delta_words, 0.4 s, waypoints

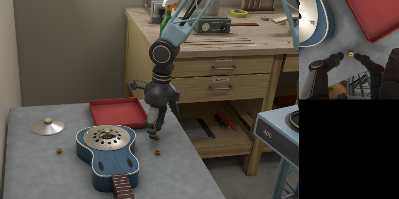R 70 732 1197, -3 100 -2, 35 2 93, 31, tips 0 -28 176, 30 122 159, 0 26 178, -30 124 157. Camera 780, 3 46 89, 100 -7 0

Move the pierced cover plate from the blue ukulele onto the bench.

R left 66 up 47 near 37 tipnear 4 ccw 29 tipleft 11 open 1t500500500i500503497m500501500r500500500
